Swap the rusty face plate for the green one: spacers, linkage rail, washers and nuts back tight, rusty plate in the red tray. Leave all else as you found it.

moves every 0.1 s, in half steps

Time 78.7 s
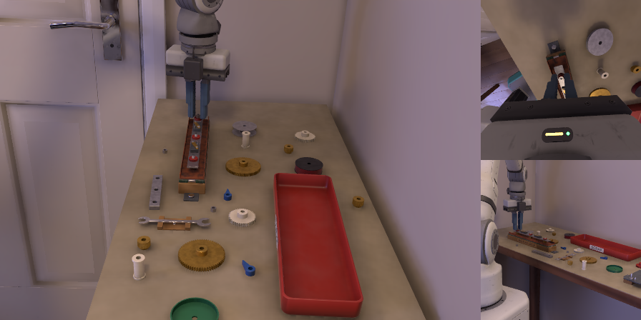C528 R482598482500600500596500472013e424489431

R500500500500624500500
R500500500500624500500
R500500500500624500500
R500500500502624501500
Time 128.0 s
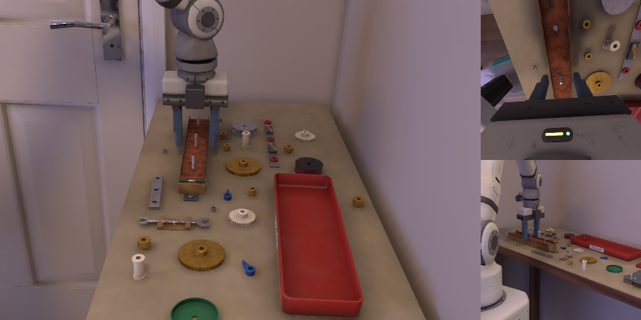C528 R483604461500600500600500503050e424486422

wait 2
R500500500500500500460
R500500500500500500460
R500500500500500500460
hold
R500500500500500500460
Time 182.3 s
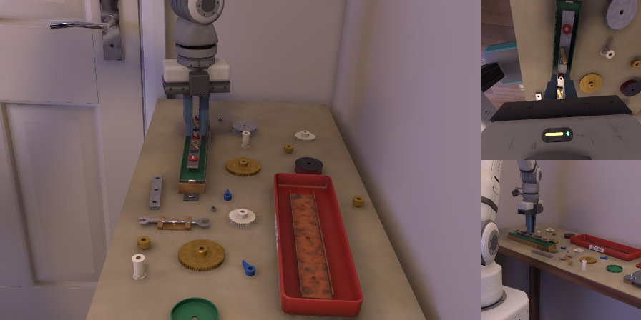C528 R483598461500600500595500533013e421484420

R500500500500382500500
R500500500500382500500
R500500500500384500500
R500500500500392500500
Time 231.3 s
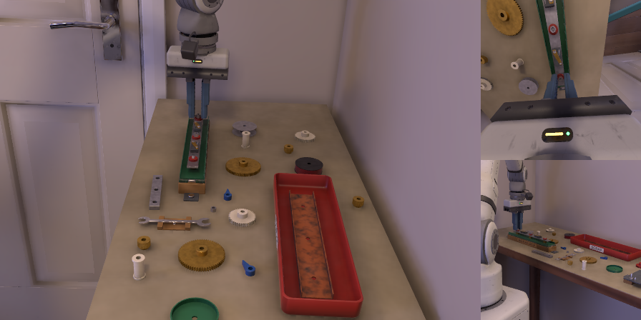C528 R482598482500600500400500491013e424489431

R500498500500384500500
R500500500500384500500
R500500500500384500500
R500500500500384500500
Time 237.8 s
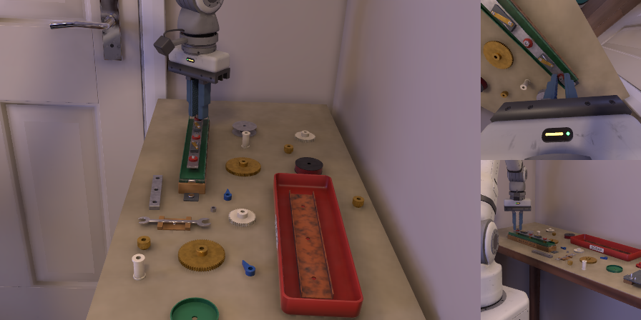C528 R482598482500600500415500553013e424489431

R500498500500438500500
R500500500500414500500
R500500500500396500500
R498500499500388500500
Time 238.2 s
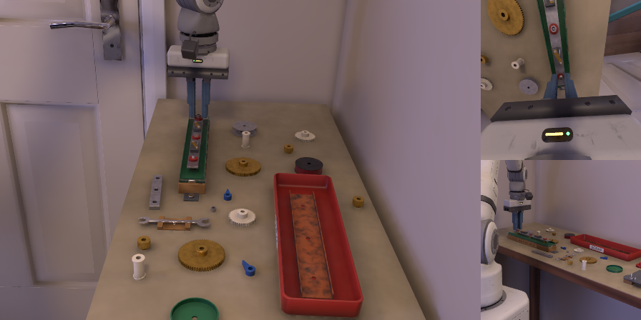C528 R482598482500600500400500491013e424489431

R498500499500384500500
R500500500500384500500
R500500500500384500500
R500500500500386500500
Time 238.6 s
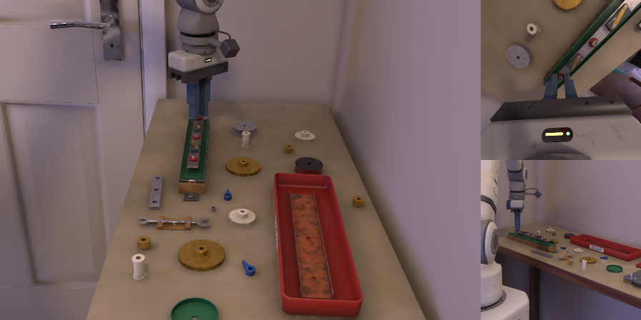C528 R482598482500600500440500420013e424489431

R500498500500386500500
R500498500500384500500
R500500500500384500500
R500500500500386500500
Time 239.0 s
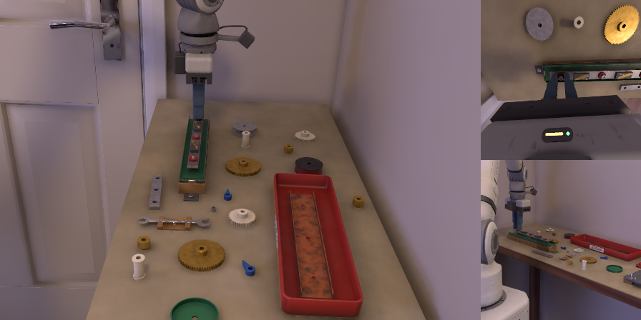C528 R482598482500600500519500402013e424489431

R500500500500386500500
R500500500498384499500
R498500499498384499500
R498500499500384500500
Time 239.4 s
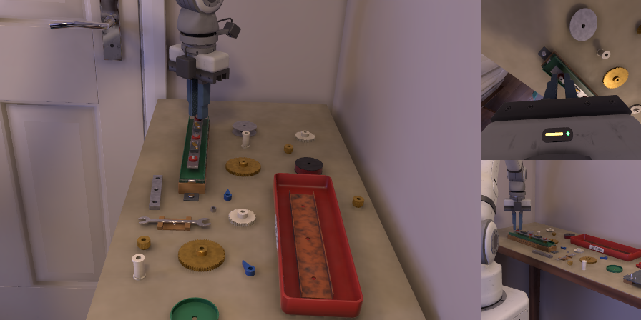C528 R482598482500600500585500448013e424489431

R500498500500384500500
R500498500500386500500
R500500500500386500500
R500500500500384500500
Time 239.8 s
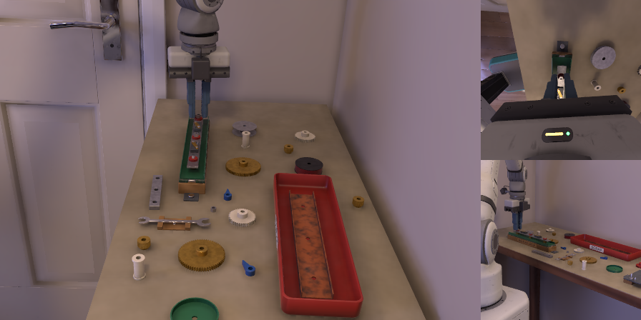C528 R482598482500600500598500518013e424489431

R500500500500384500500
R500500500500384500500
R500500500500386500500
R500500500501386498500
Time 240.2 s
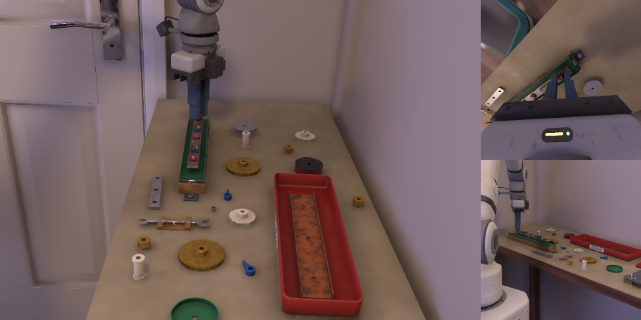C528 R482598482500600500544500590013e424490431

R500498500501392498500
R498498499500430500500
hold
R500500500500496500500
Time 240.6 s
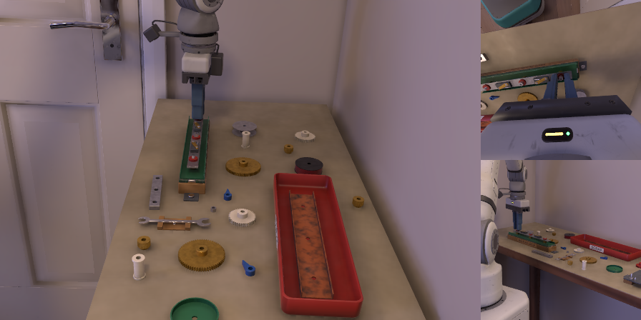C528 R482598482500600500504500600013e424489431

hold
hold
R500500500500500500487
hold
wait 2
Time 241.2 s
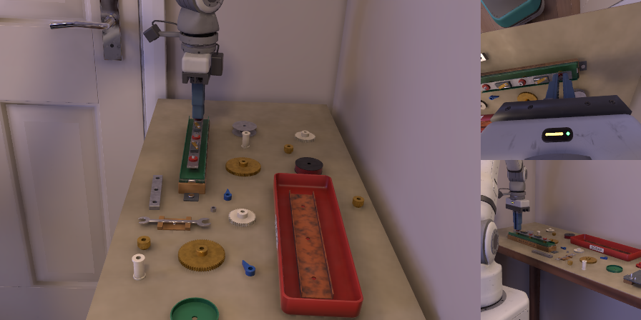C528 R482598482500600500503500600008e424489431

R500500500500508500500
R500500500500546500500
R500500500500588500500
R500500500500608500500
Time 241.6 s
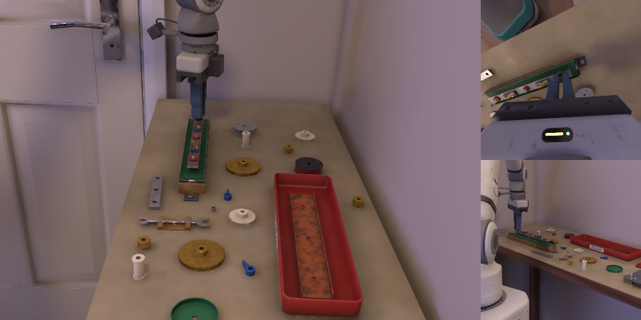C528 R482598482500600500535500594007e424489431

R500500500500612500500
R500500500500614500500
R500500500500614500500
R500500500500612500500
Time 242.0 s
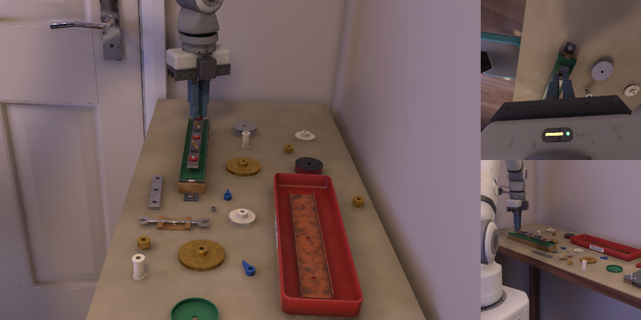C528 R482598482500600500592500539007e424489431

R500500500500612500500
R500500500502614501500
R500500500502614501500
R500500500500614500500
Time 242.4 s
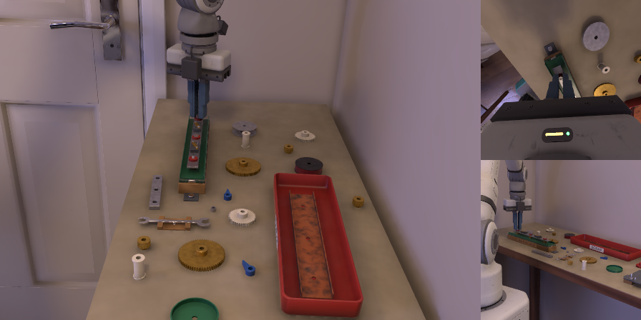C528 R482598482500600500591500459007e424489431

R500500500500614500500
R500500500500612500500
R500500500500612500500
R500500500500614500500
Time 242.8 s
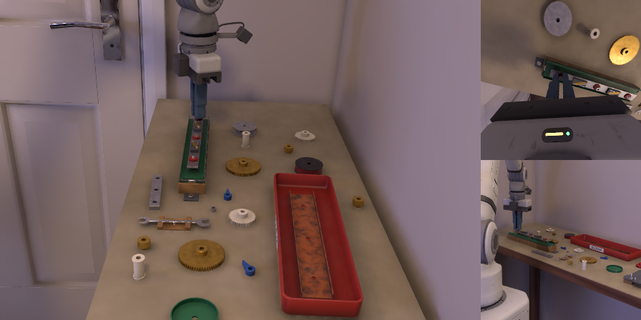C528 R482598482500600500542500409007e424489431

R500500500500614500500
R500500500502614501500
R500500500502610501500
R500500500500590500500
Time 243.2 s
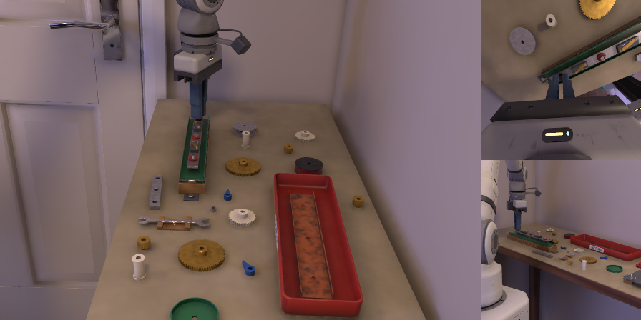C528 R482598482500600500454500411007e424489431

R500500500500568500500
R500500500500558500500
R500500500500554500500
R500500500500498500500
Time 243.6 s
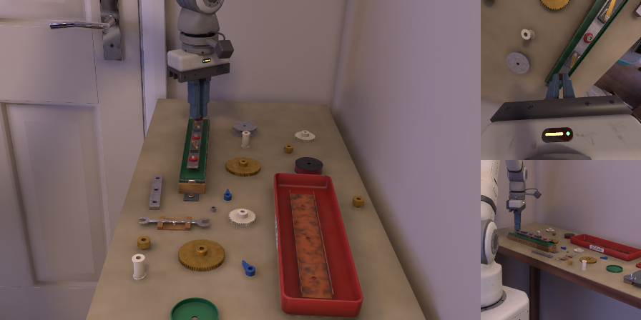C528 R482598482500600500420500440007e424489431

hold
hold
hold
hold
R500500500500500500510
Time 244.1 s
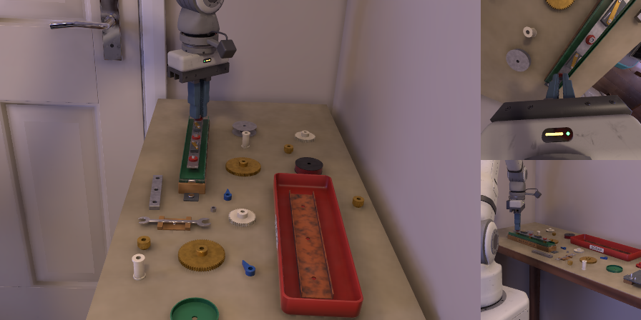C528 R482598482500600500426500433007e424489431

R500500500500500500509
hold
hold
hold
R500490500500496500500
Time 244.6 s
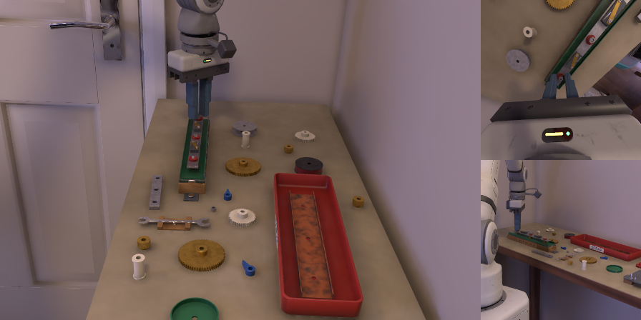C528 R482599482500600500426500433016e424490431

R500476500500494500500
R504472479500476500500
R508478450500450500500
R514488421500430500500
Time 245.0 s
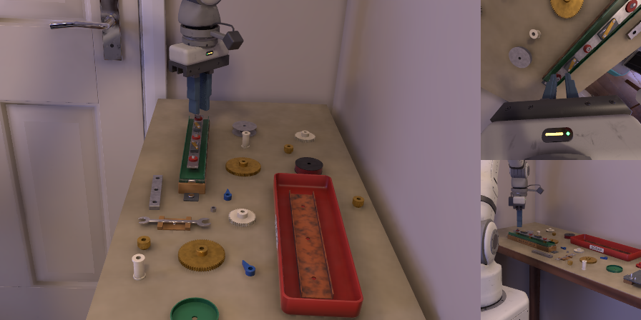C528 R483594479500600500435500424016e422487428

R516496404500420500500
R517498395500416500500
R518498393500414500500
R517500395498412499500
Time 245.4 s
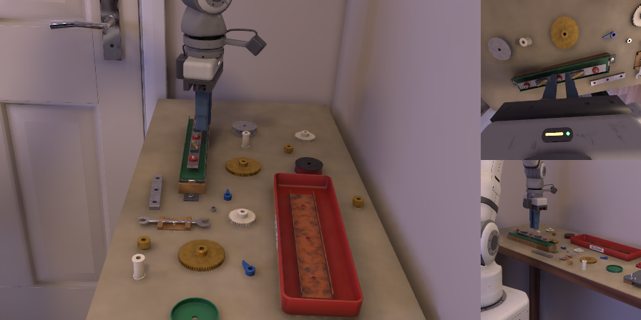C528 R487593456500600501495500400016e421483418

R519500396498412499500
R517500395498414499500
R520498394500414500500
R517504395498412499500
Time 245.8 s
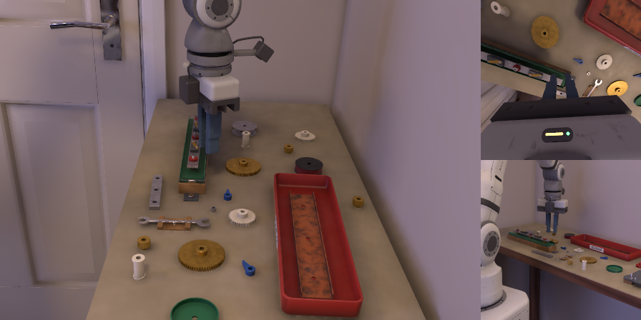C528 R490593434500600501555501416016e420481408

R517510399498410499500
R512530422498412499500
R508554453498416499500
R506558480498434499500
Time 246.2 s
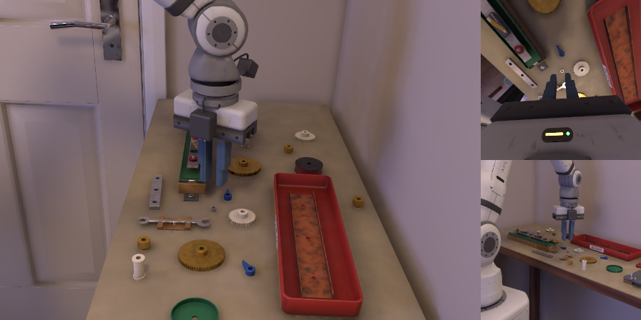C528 R493600418500600501593500464016e424482403

R502546494497456501500
R498524499500478500500
R499510502500492500500
hold
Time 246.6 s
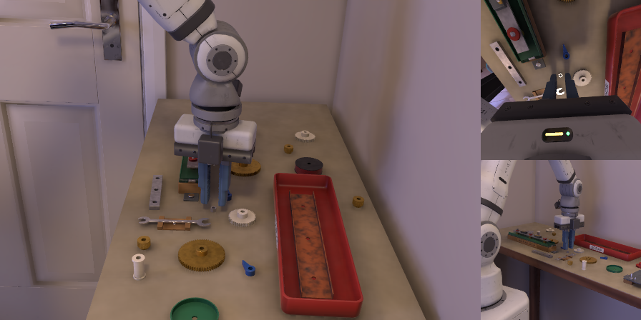C528 R493606417500600500599500485016e428484404

hold
hold
R500506500500498500500
R500514500
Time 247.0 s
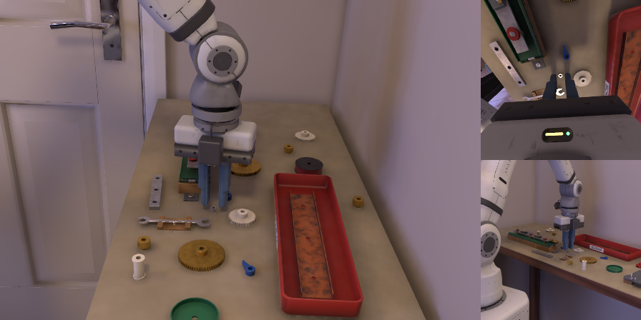C528 R493607418500600500599500486016e428484404

R500518500
R500516500
R499510502
hold
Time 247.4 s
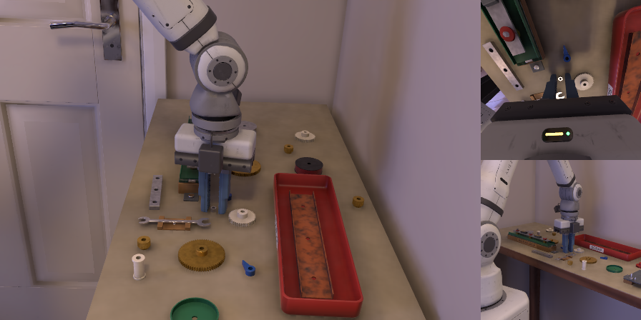C528 R493610418500600500599500486016e430485404

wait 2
R498498499500500500484
hold
R500500500
hold
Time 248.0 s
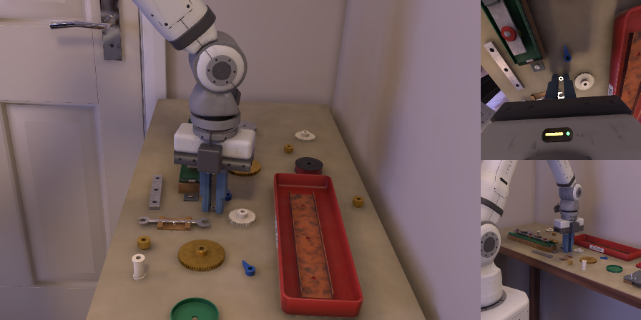C528 R493610418500600500599500486008e430485404

hold
hold
R500494500500498500500
R500480500500492500500
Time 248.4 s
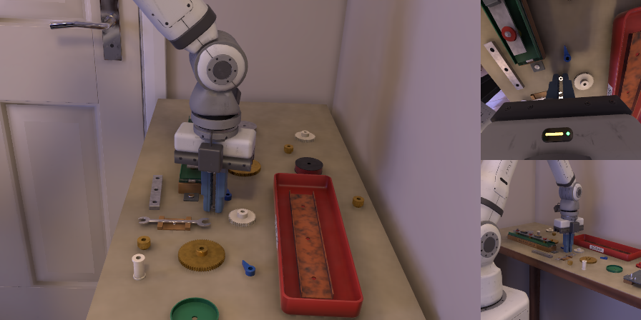C528 R493609418500600500599500487007e430485404

R500462500500474500500
R500450500500446500500
R498444503500420500500
R494444513500402500500
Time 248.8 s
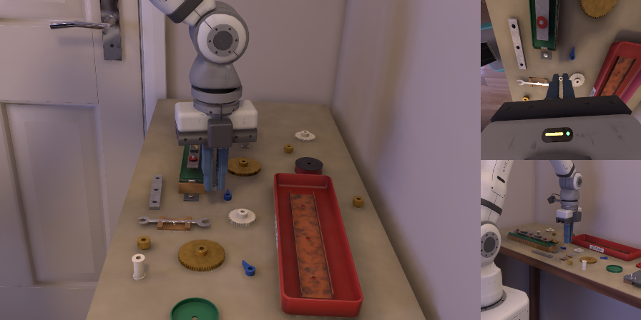C528 R493598418500600500595500530007e424482403

R486454529500396500500
R479474548500394500500
R473488561500392500500
R470498569500392500500
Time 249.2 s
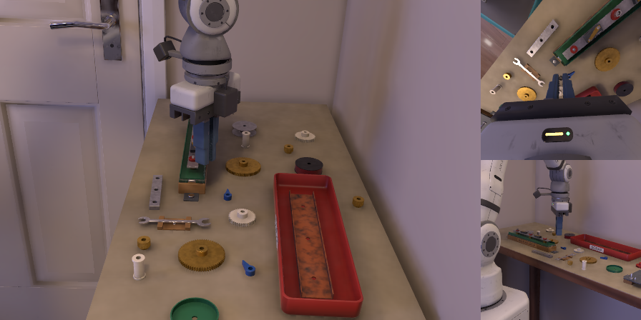C528 R488593429500600499547501588007e418480405

R472500567500398500500
R474500559500408500500
R480506542502428501500
R489516521502456501500
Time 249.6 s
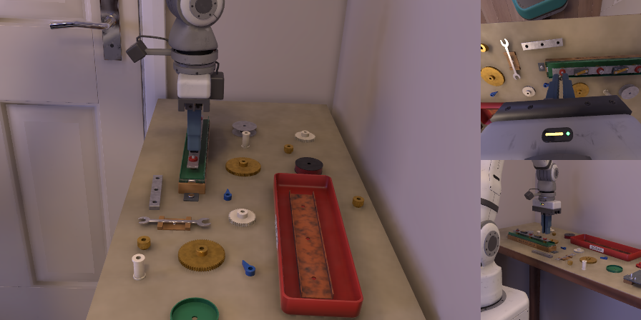C528 R484594439500600499493501600007e417479410

R498520506502478501500
hold
hold
hold
R500502500
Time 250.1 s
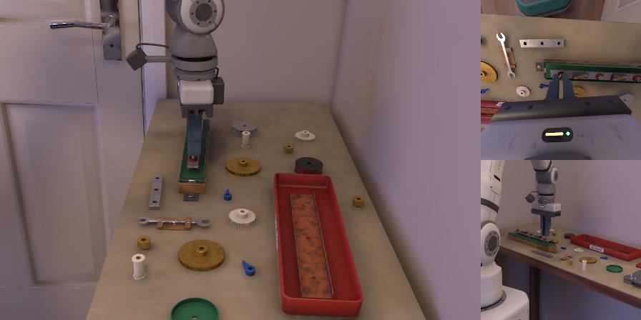C528 R484596440500600500483500599007e418480410

R498504499
R497506501
R500508500501500498500
hold
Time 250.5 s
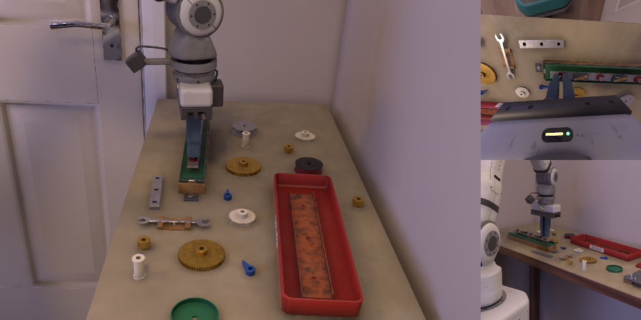C528 R483598440500600500483500599007e418480411

R500502500
R500500500
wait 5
R500500500500550500500
R500502500498600499500
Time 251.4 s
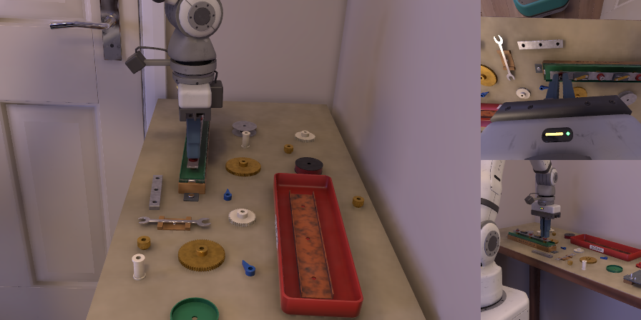C528 R483598440500600500496500600007e418480411

R500502500500622500500
R500502500500622500500
R500502500500624500500
R500502500500624500500
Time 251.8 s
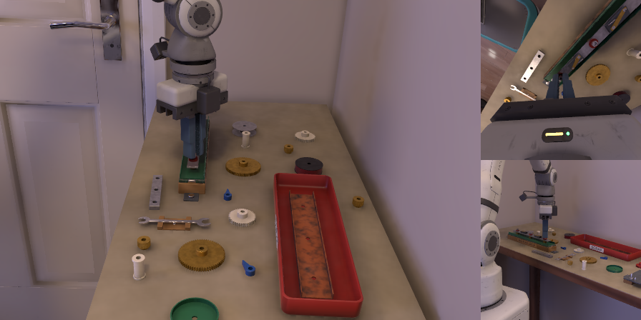C528 R483598440501600500566500575007e418480411

R500502500502624501500
R500502500502624501500
R500502500500624500500
R500502500500624500500
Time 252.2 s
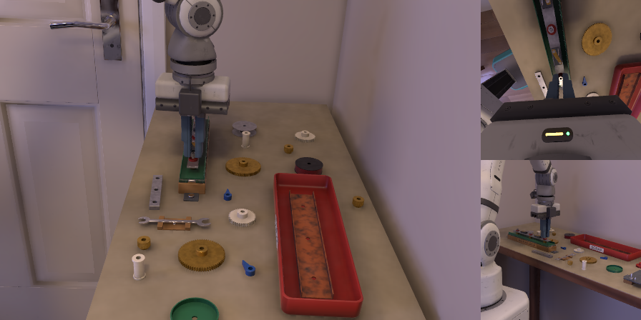C528 R483598440500600500599500483007e418480411

R500502500500622500500
R500502500500624500500
R500502500500624500500
R500502500500624500500
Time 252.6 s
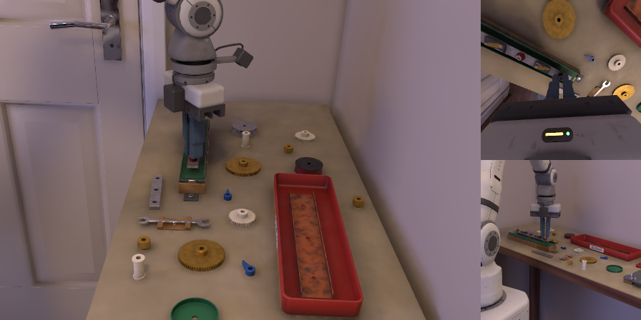C528 R484598440500600499558499419007e418480411

R500502500500624500500
R500502500501624498500
R500500500501624498500
R500500500500624500500
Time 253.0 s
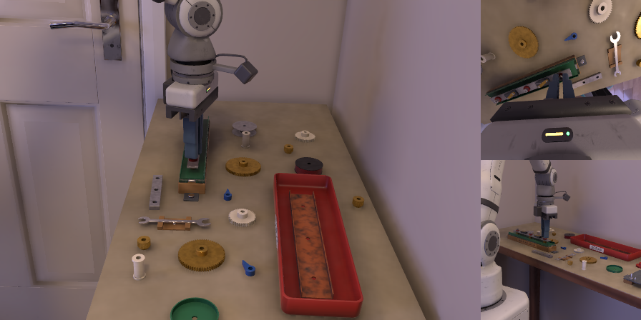C528 R483598440500600499463500407007e418480411

R500498500502624501500
R500498500500622500500
R500498500500622500500
R500498500501624498500
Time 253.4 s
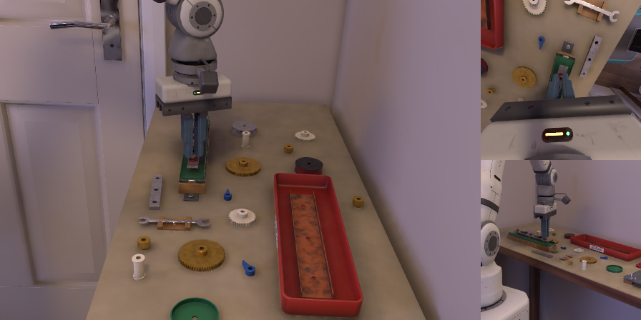C528 R483598440500600499404500470007e418481411

R500498500501624498500
R500498500500624500500
R500498500500624500500
R500498500500616500500
